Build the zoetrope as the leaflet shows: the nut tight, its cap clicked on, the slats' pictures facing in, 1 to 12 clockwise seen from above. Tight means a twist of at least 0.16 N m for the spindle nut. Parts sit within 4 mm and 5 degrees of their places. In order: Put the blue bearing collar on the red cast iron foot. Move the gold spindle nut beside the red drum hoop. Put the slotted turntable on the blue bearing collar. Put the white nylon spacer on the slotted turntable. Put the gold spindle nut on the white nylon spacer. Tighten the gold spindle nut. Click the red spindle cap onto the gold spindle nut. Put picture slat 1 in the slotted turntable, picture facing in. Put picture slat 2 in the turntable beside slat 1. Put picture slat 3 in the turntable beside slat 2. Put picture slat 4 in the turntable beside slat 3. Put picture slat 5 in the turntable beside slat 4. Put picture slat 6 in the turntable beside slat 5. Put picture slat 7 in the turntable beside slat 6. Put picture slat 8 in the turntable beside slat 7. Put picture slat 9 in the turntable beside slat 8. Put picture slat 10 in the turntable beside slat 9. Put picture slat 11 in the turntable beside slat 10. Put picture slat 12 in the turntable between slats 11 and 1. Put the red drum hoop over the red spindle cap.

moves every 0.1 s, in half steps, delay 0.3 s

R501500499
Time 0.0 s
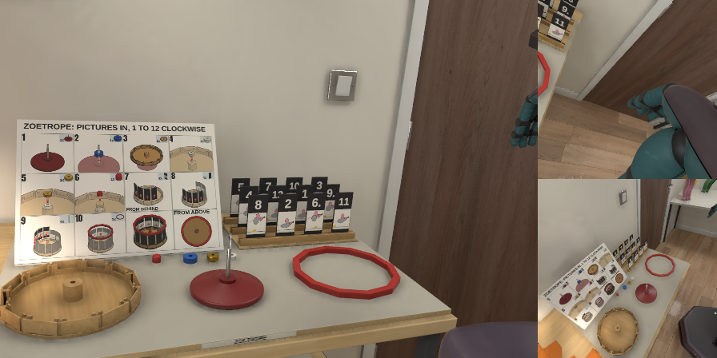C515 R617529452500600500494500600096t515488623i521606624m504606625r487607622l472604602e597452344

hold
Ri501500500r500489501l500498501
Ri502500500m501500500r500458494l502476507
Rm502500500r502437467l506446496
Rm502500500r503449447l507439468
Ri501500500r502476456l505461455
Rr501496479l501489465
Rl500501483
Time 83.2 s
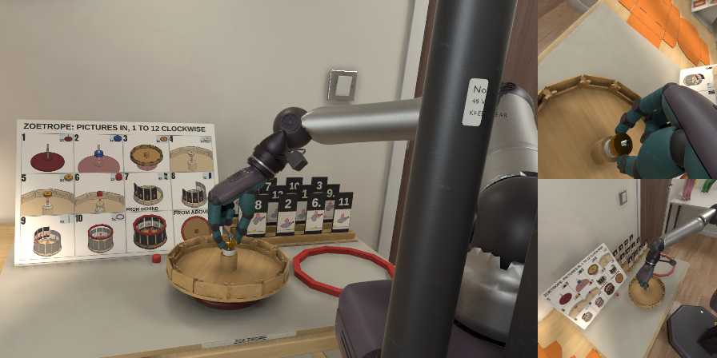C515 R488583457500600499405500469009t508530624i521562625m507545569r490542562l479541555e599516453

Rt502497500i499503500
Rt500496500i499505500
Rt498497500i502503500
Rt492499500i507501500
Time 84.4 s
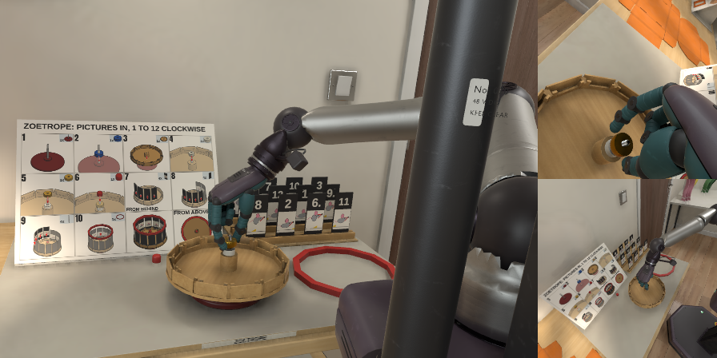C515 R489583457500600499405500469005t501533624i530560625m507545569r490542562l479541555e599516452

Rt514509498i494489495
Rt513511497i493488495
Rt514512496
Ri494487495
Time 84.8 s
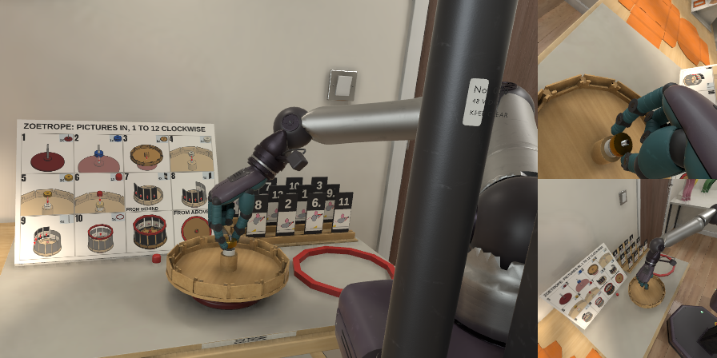C515 R489583457500600499405500469003t503533624i528559626m507545569r490542562l479541555e599516452

Rt513515495
Rt512516495i496486495
hold
Rt503499499i497502499
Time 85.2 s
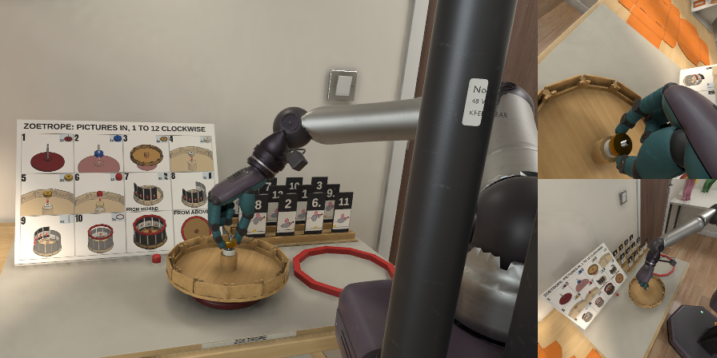C515 R488583457500600499405500469008t508530624i522562626m507545569r490542562l479541555e599516453

Rt501496499i499505500
Rt500496499i501505500
Rt495498500i506503500
Rt489501500i511499500
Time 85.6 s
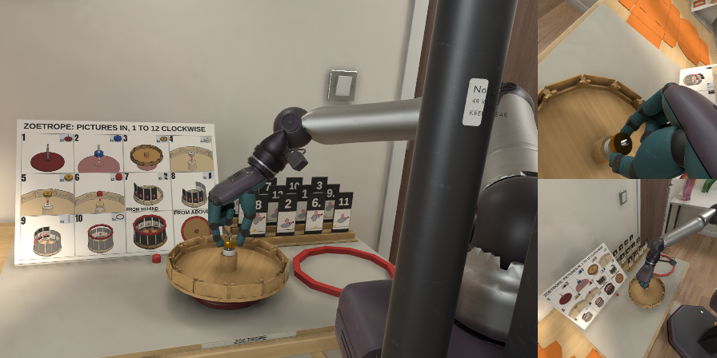C515 R489583457500600499405500469012t516527624i515564625m507545569r490542562l479541555e599516452

Rt485506500i514495500
Rt488508500i510493500
Rt496509500i503491499
Rt506512499i496487497
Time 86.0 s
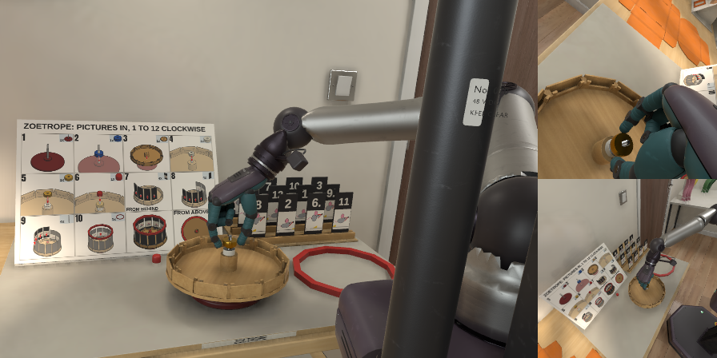C515 R489583457500600499405500469017t511525624i521568625m507545569r490542562l479541555e599516452

Rt511515498i492485496
Rt513510499i493488497
Rt513509499i494489496
Rt514510498i495489495
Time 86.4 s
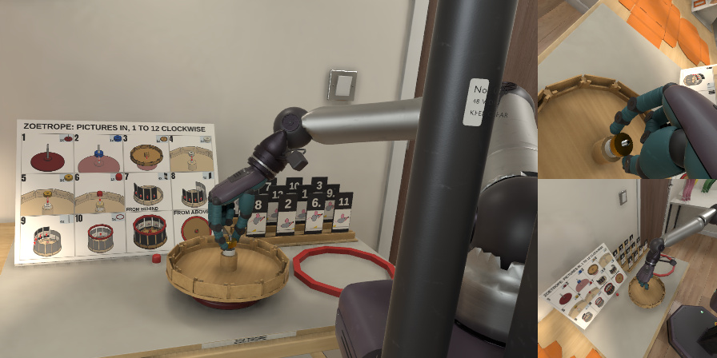C515 R489583457500600499405500469002t502534624i529558625m507545569r490542562l479541555e599516452

Rt513511497i494488495
Rt513512496i493488494
Rt514513496
Rt513514495i495486494
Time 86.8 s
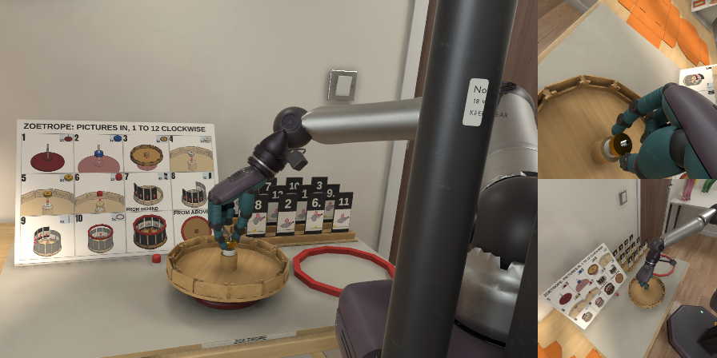C515 R488583457500600499405500469005t504532625i526560626m507545569r490542562l479541555e599516452

Rt512515495i497486495
Ri498485495
Rt503500499i497501500
Rt502497499i499504500
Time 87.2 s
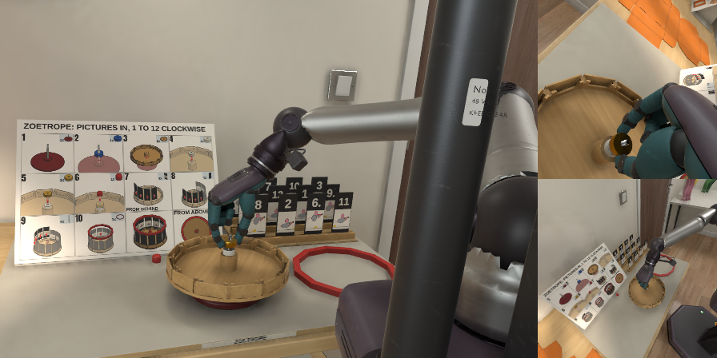C515 R488583457500600499405500469009t510529625i520563625m507545569r490542562l479541555e599516453

Rt501496500i500505500
Rt497497500i503503500
Rt491500500i509500500
Rt486504500i513496500
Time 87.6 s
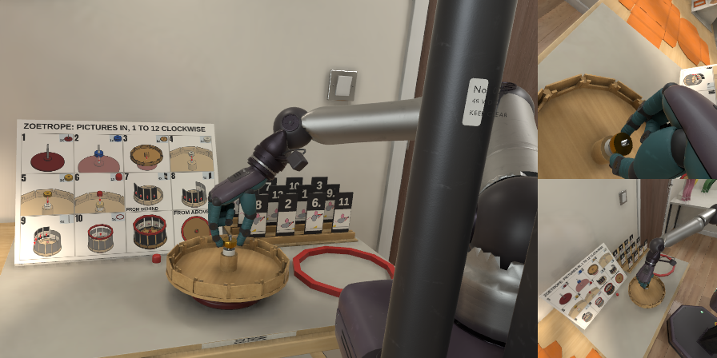C515 R489583457500600499405500469013t515527624i515565625m507545569r490542562l479541555e599516452

Rt486507500i513494500
Rt493508500i506493500
Rt503511499i499489498
Rt510515498i493485496
